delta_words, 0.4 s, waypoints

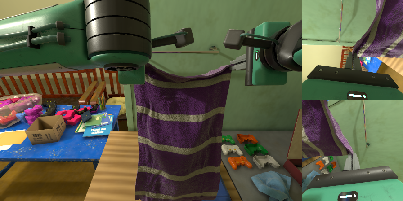R 220 97 368, 0 42 91, 0 -91 42, 3. L -37 95 370, 0 41 91, 1 91 -41, 3. Base. Head 0 29. Camera 1468, 0 48 88, 100 0 0

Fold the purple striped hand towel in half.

R down 1 away 2 tipaway 0 close 2 L down 1 away 2 tipaway 0 close 3 B500500500
